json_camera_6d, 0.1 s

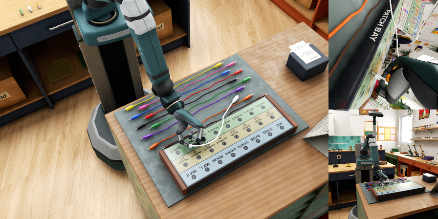R 92 135 1198, -8 99 -7, 99 7 -14, 1, tips 18 35 106, 19 58 108, 7 45 64. Base. Camera 1147, -7 -58 -81
{"arm": {"position": [0.092, 0.135, 1.198], "rotation": [0.135, 0.077, 0.988, 0.988, 0.069, -0.141], "gripper": 0.001, "thumb": [0.018, 0.035, 0.106], "index": [0.019, 0.058, 0.108], "middle": [0.007, 0.045, 0.064]}, "base": [0.000, 0.000, 0.000]}

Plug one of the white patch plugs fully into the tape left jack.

{"arm": {"position": [0.093, 0.134, 1.200], "rotation": [0.142, 0.053, 0.988, 0.986, 0.075, -0.146], "gripper": 0.001, "thumb": [0.019, 0.045, 0.101], "index": [0.021, 0.048, 0.102], "middle": [0.007, 0.045, 0.064]}, "base": [0.000, 0.000, 0.000]}
